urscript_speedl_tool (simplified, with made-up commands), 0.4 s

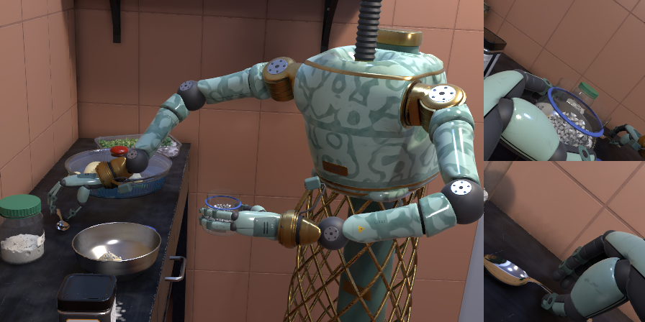R -373 540 1195, -42 88 -22, -89 -44 -9, 16, tips 13 25 104, 17 54 106, 4 54 106. L -8 415 967, -60 12 79, 80 4 60, 61, tips 13 -9 104, 18 -82 105, 3 -82 105. Camera 559, 2 31 95, 100 -6 0

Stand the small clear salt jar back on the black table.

right: speedl(in_tool([0.048, 0.001, -0.098, 0.08, 0.00, -0.05]), a=5)
right: rq_move(67)
right: set_thumb([0.000, -0.061, 0.000])
right: set_index([0.002, 0.058, 0.000])
right: set_middle([-0.002, 0.055, 0.000])
left: speedl(in_tool([-0.002, 0.010, 0.027, 0.00, 0.00, 0.00]), a=5)
left: rq_move(111)
left: set_thumb([0.000, 0.000, 0.000])
left: set_index([0.000, 0.000, 0.000])
left: set_middle([0.000, 0.000, 0.000])
